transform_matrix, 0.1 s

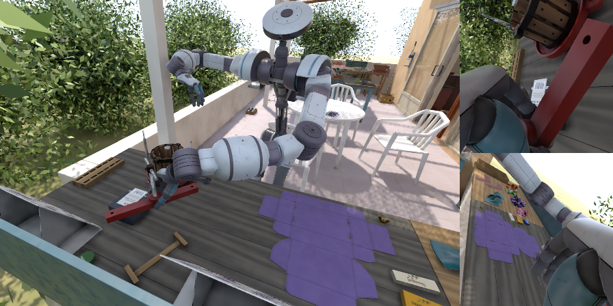R 427 -278 401, 4 30 -95, 12 95 30, 48, tips 21 24 153, 30 92 154, 6 93 155. L 902 44 193, 48 -18 -86, 36 93 1, 27, tips 23 -35 153, 29 -84 154, 6 -82 155. Base. Camera 1170 630 743, -65 -57 -49, -67 74 4
right matrix: -0.992 0.122 0.039 0.427 0.128 0.945 0.300 -0.278 0.000 0.303 -0.953 0.401; gripper: 0.048; thumb: 0.021 0.024 0.153; index: 0.030 0.092 0.154; middle: 0.006 0.093 0.155
left matrix: -0.796 0.364 0.484 0.902 0.316 0.931 -0.182 0.044 -0.517 0.008 -0.856 0.193; gripper: 0.027; thumb: 0.023 -0.035 0.153; index: 0.029 -0.084 0.154; middle: 0.006 -0.082 0.155
base: 0.000 0.000 0.000

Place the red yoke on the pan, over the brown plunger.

right matrix: -0.992 0.121 0.041 0.426 0.128 0.945 0.300 -0.278 -0.002 0.302 -0.953 0.401; gripper: 0.049; middle: 0.006 0.092 0.155
left matrix: -0.744 0.490 0.454 0.867 0.423 0.871 -0.248 0.003 -0.517 0.008 -0.856 0.220; gripper: 0.013; thumb: 0.024 -0.069 0.140; index: 0.029 -0.061 0.147; middle: 0.006 -0.069 0.149
